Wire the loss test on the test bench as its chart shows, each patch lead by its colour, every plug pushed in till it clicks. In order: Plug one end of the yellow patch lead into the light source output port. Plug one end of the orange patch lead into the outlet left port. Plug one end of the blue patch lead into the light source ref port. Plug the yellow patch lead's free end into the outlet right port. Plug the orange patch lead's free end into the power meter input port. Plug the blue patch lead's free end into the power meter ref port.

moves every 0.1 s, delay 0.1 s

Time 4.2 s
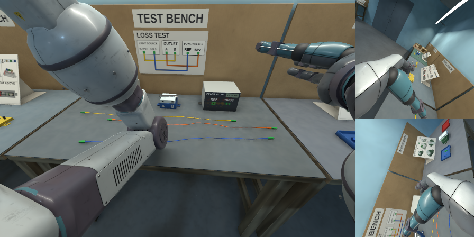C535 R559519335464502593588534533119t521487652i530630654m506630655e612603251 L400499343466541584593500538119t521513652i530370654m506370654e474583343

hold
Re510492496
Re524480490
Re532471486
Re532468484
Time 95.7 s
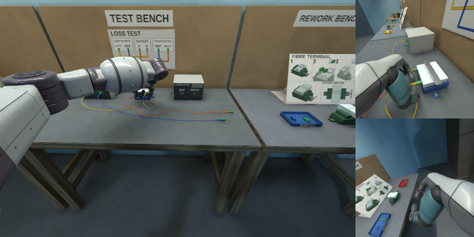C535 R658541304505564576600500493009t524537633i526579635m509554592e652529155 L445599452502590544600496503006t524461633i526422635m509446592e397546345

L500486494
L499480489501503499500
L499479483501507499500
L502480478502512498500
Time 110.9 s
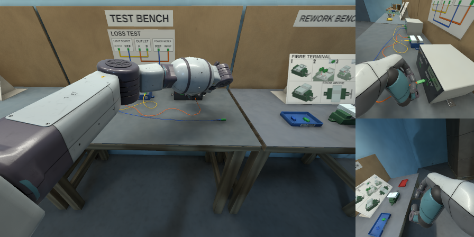C535 R658541304505564576600500493009t524537633i526579635m509554592e652529154 L523599447509581558599487503000t524453633i527432636m509444579e454541354

L499500499492504495500
L499499499491505494500
L499500498492504495500
L499500499495503496500
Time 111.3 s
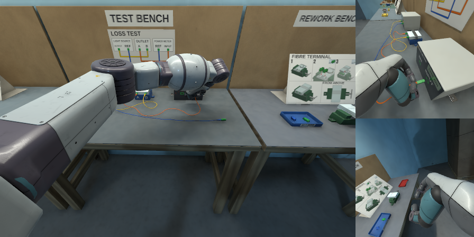C535 R658541304505564576600500493009t524537633i526579635m509554592e652529154 L523599446518586548598481499000t524453633i527432636m509444579e451540354

L500500500497502498500
hold
L501500500500500500500
hold
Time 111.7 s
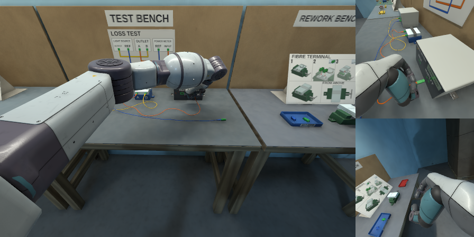C535 R658541304505564576600500493009t524537633i526579635m509554592e652529154 L523599446521587544598478497000t524453633i527432636m509444579e449540354

hold
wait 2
L500500503500500501500
L500500507499500502500
L500500507499500502500
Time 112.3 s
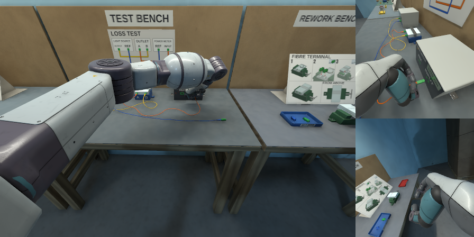C535 R658541304505564576600500493009t524537633i526579635m509554592e652529155 L523599446520587544598479497000t524453633i527432636m509444579e450540354

L500500506
L499500505
L500500504
hold
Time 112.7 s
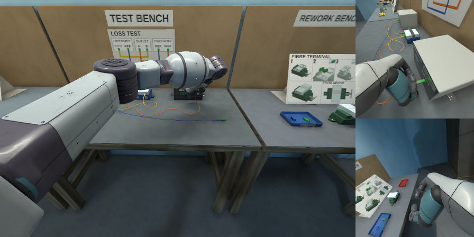C535 R658541304505564576600500493009t524537633i526579635m509554592e652529155 L523599449519588543598480497000t524452633i527432636m509444579e453540354

hold
hold
L500500503
L500500505
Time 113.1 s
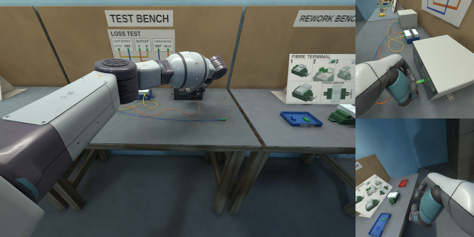C535 R658541304505564576600500493009t524537633i526579635m509554592e652529155 L523599449519588544598480497000t524452633i527432636m509444579e453540354

L500500506
L500500506
L500501507
L500501508
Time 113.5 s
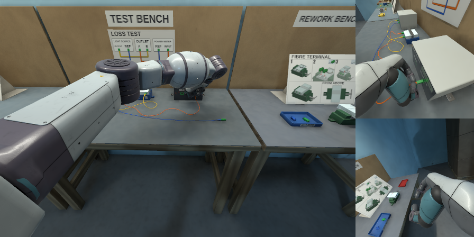C535 R658541304505564577600500493009t524537633i526579635m509554592e652529155 L523599451519588544598480497000t524452633i527432635m509444579e454540354

L500501506501500500500
hold
hold
hold
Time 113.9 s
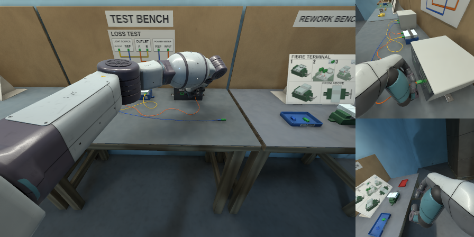C535 R658541304505564577600500493009t524537633i526579635m509554592e652529155 L523599452519588544598481497000t524452633i527432635m509444579e455541354

L499500501t501497499i501503499
L499500498t500499500i500501500
Lt500501500i500499500
L500500498
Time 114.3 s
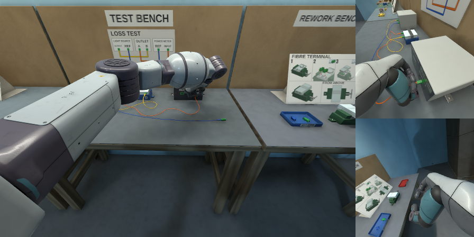C535 R658541304505564576600500493009t524537633i526579635m509554592e652529154 L523599451519588545598480497000t524453633i527432636m509444579e454540354

Lt500502500i500498500
Lt500502500i500498500
Lt500505500i499494500m500501506
Lt500507500i499492500m500500507
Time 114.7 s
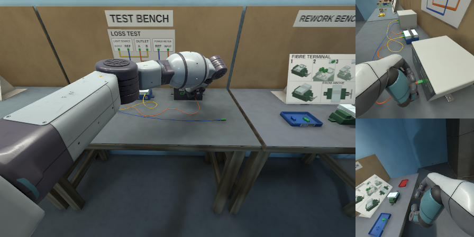C535 R658541304505564576600500493009t524537633i526579635m509554592e652529155 L523599451519588544598480497000t524456633i527428635m509445580e454540354

Lm500500507
Lm500500507
Lt500499500i500501500m500501506
L500494498t500502500i500498500m500501505
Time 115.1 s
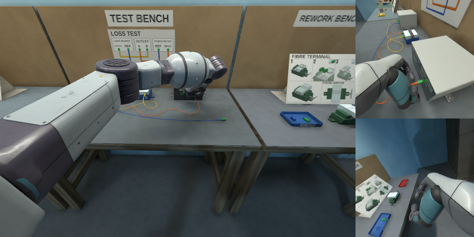C535 R658541304505564576600500493009t524537633i526579635m509554592e652529155 L523599451519588544598480497006t524461633i526423636m509446590e454540354

L500486494
L499480488500503500500
L499478482501507500500
L499479476503511499500
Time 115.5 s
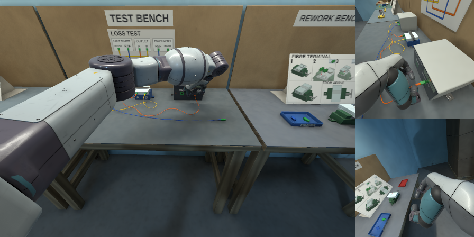C535 R658541304505564576600500493009t524537633i526579635m509554592e652529154 L523592446521587544598481492009t524463633i526420636m509446592e447536354

L501482471504515499500
L504489472504517499500
L507498476503518499500
L509506479503518499500
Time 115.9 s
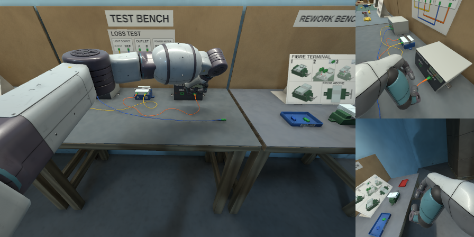C535 R658541304505564577600500493009t524537633i526579635m509554592e652529155 L525587434532584544593481468009t524463633i526420636m509446592e432534354

L510507480504518499500
L510507479504517499500
L510506479504517499500
L510507480504518499500
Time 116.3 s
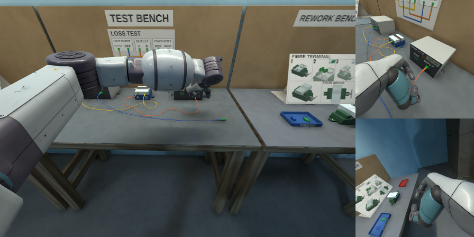C535 R658541304505564577600500493009t524537633i526579635m509554592e652529154 L531589425543581539581484444009t524463633i526420636m509446592e422535353

L510507480504518499500e479501496
L510507481504518498500
L511506480504518498500
L510506480504518499500
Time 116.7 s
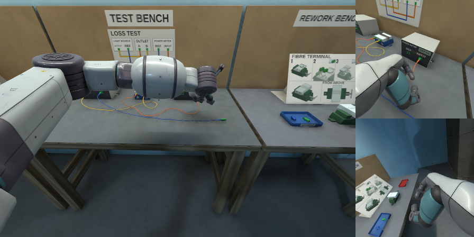C535 R658541304505564576600500493009t524537633i526579635m509554592e652529154 L536592416554578531563487423009t524463633i526420636m509446592e414537351

L510506480504518499500
L510506481504517498500
L510507481504517498500
L510508481504518499500e484503495
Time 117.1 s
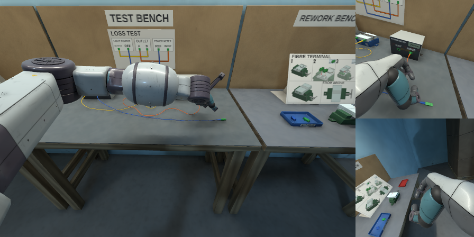C535 R658541304505564576600500493009t524537633i526579635m509554592e652529154 L540594408560576523544492410009t524463633i526420636m509446592e409538350

L511508482504518499500e487503496
L512513486504517498500e491507497
L513522491503515498500e497510499
L511522497503512498500e501510500
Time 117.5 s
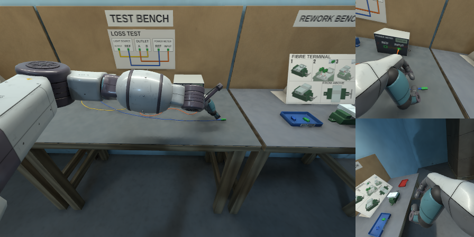C535 R658541304505564576600500493009t524537633i526579635m509554592e652529155 L546599401565575511519498402009t524463633i526420636m509446592e405541348

L508519500502508499500e501511500
L504511501e501507500
L502504501500501499500
L500501500
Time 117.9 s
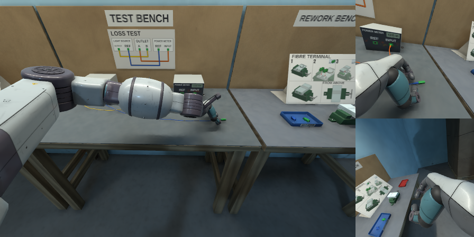C535 R658541304505564576600500493009t524537633i526579635m509554592e652529154 L549606400567574506509500400009t524463633i526420636m509446592e405544348

L499500500500500500500
hold
hold
L504503505t500498500i500501500
L507505509500499500500t500499500
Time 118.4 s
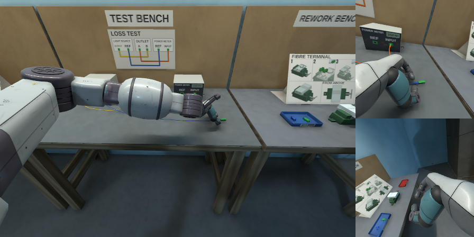C535 R658541304505564576600500493009t524537633i526579635m509554592e652529155 L549606400567574506509500400009t524463633i526420636m509446592e406545348

L508507508t500496499i500504499m500500499
L506507507t500499500i500502500m500499501
L503507503i500502499
L500506501t501496498i501505498m500500498
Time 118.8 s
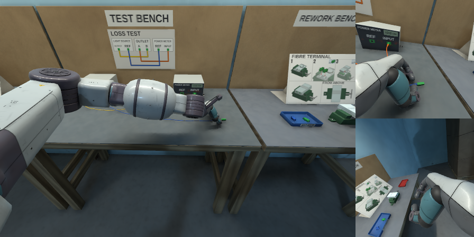C535 R658542304505564576600500493009t524537633i526579635m509554592e652529154 L552609403567574506510500400005t524460633i526423635m509446592e408546349

L499504500t500499500i500501500m499500500
Lt500499500i500502500m500500499
Lt500501501i500498501m500500501
Li500499501m500500501
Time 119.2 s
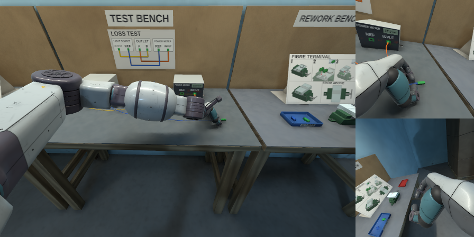C535 R658541304505564576600500493009t524537633i526579635m509554592e652529155 L552611404567574507510500400003t524459633i527425635m509446592e409547349

hold
L500501500
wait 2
L501501501t499499501i500502500
L501500501t499495501i500505500
hold
Lt500496500i501505500
Lt500496500i501505500
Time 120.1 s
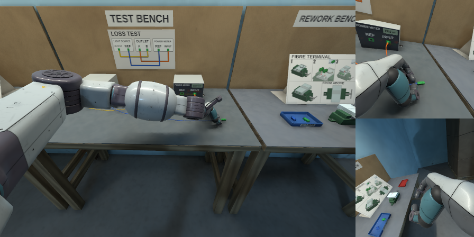C535 R658541304505564576600500493009t524537633i526579635m509554592e652529155 L552610404567574506510500400000t524455634i527429636m508446593e409547349

Li501505500
Lt499496500i500504500
Lt499499499i500502499
Lt500497497i501504497m500500498
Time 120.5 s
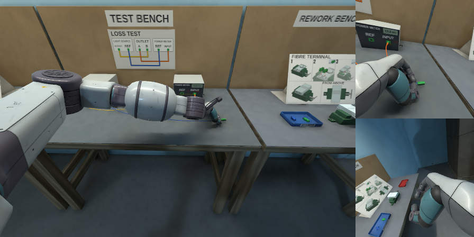C535 R658541304505564576600500493009t524537633i526579635m509554592e652529155 L552610404567574507510500400000t525453634i528432637m508446593e409547349

Lt500494496i501506495m500501496
Li501506496
Lt500495497m500500496
Lt500495498i501505497m500500496
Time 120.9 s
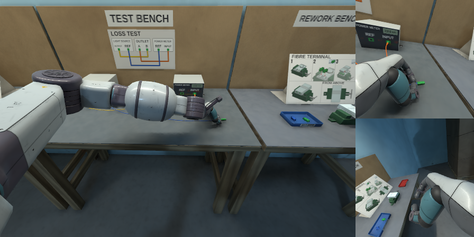C535 R658541304505564576600500493009t524537633i526579635m509554592e652529155 L552611404567574507510500400000t525453633i527433636m509446589e409547349

Lt500497498i501503498m500500496
L500500500m500500496
L500495500501499499500t500497499m500500496
L499489501500498499500m500499497
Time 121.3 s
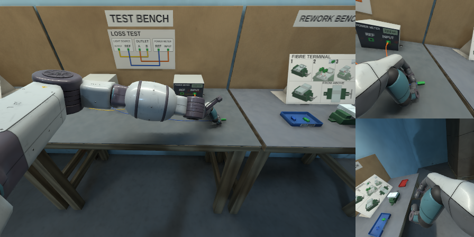C535 R658541304505564576600500493009t524537633i526579635m509554592e652529155 L552610404567574507510500401000t525453633i528432636m509446584e409547349

L497484501500495500500
L495482502500491501500e505489502
L493482503500487501500
L490481505499484501500t500496498i500504498m500500499
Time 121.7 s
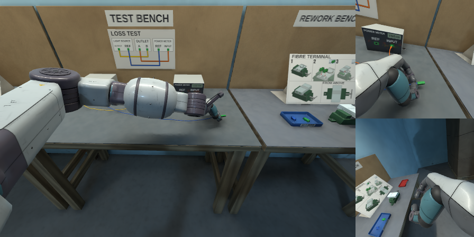C535 R658541304505564576600500493009t524537633i526579635m509554592e652529154 L550604404567574512518500402000t525453633i528433636m509445582e409545349

L485486507499482501500t500495498i500505498m500499498
L481493509499482501500t500495497i501506497
L478497511499482501500t500494497
L478499512499482502500t501493497i502507496m500500499
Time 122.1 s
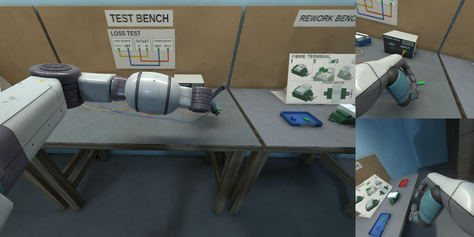C535 R658541304505564576600500493009t524537633i526579635m509554592e652529155 L542598409560574529545499411000t524453633i527433636m509444580e411543350

L478500512500482502500e507497502
L478500512500482502500e508497502
L478499513499482502500e508498502
L478500513499482501500e508500502
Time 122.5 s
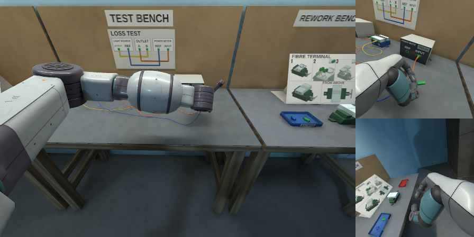C535 R658541304505564576600500493009t524537633i526579635m509554592e652529155 L533598413551575541564499423000t525453633i529433636m509444579e413542351

L477500513500482501500e508500502
L478500513500482502500
L478500513499482502500
L478500512499482501500
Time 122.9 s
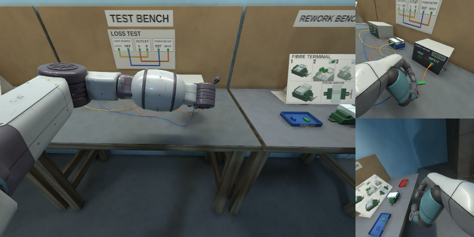C535 R658541304505564576600500493009t524537633i526579635m509554592e652529155 L523598419538576553582499443000t525453633i529433636m509444579e416543351

L478499513499482501500
L478500514499482502500
L478500514499482502500
L480501515499482501500e515493503
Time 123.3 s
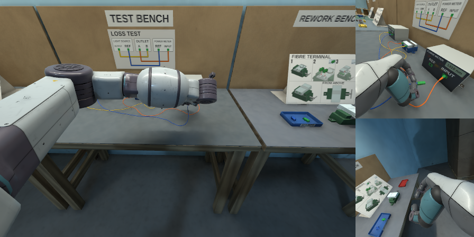C535 R658541304506564576600500493009t524537633i526579635m509554592e652529155 L512598425523577559594499466000t525453633i529433636m509444579e420543352

L483501520500484501500e520487504
L488501525500486501500e520493503
L492503529499489501500
L496504530499491501500
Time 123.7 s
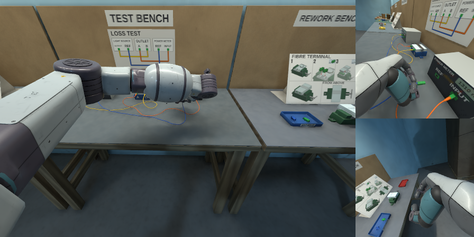C535 R658541304506564576600500493009t524537633i526579635m509554592e652529155 L503598435506578562600499491000t525453633i529433636m509444579e429541354

L499504525500494501500
L501503518501497501500
L501501509501499500500
hold
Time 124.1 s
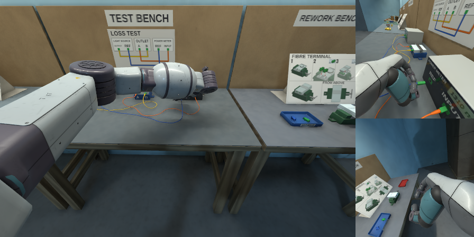C535 R658541304506564576600500493009t524537633i526579635m509554592e652529154 L503600445500578562600500499000t525453633i529433636m509444579e436542354

Lt501494497i500507496
Lt501496498i500505497
Lt500497499i500504498m500500501
hold
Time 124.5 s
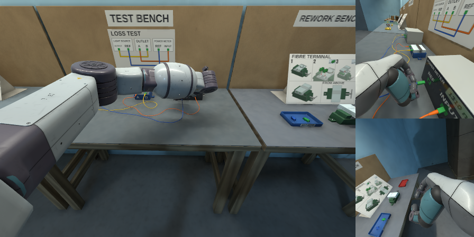C535 R658541304505564576600500493009t524537633i526579635m509554592e652529155 L503600445501578562600500499000t525453634i528433636m509444579e436542354

Lm500500502
hold
hold
L500499503498499502500
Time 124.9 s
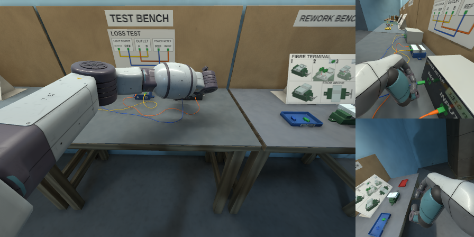C535 R658541304505564576600500493009t524537633i526579635m509554592e652529155 L503600445501578562600500499000t524453634i527433636m509444581e436542354

L501498506496499504500
L502498507496499504500
L501499507497499503500
L499499507498499502500
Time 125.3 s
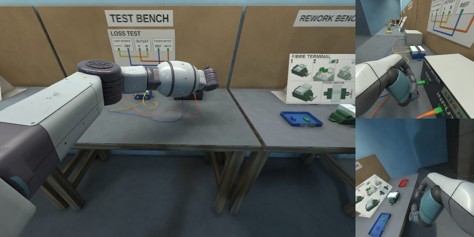C535 R658541304505564576600500493009t524537633i526579635m509554592e652529155 L503599447496581558600504500000t524453634i527433636m509444581e440542355

L500500505
L501500504
L500500505
hold
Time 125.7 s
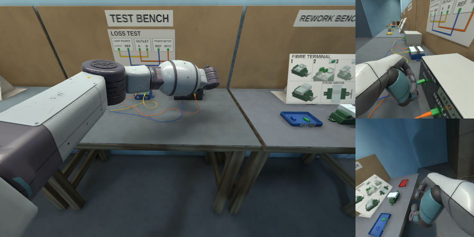C535 R658541304505564576600500493009t524537633i526579635m509554592e652529155 L503599449495582557600506501000t524453634i527433636m509444581e443542355

Lt502496498i501505497
Lt502495498m500500499
Lt502494497i501506496m500500498
Li501507496
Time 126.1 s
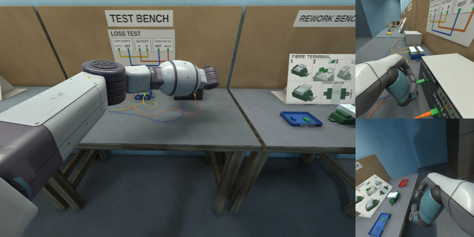C535 R658541304505564576600500493009t524537633i526579635m509554592e652529155 L503599450495582557600506501000t524453634i527433636m509444580e443542355

Lt502493497
hold
L499500501
L499500498
L499500496
L499500496t502495498i501505497m500500499
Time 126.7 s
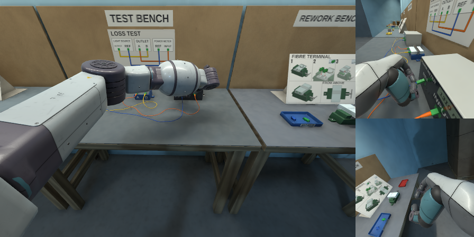C535 R658541304505564576600500493009t524537633i526579635m509554592e652529154 L503599449495582557600506501000t524453634i527433636m509444579e442541355

L500499497t502497499i501504498m501500500
Lm500500501
Lt501497498m500500502
hold
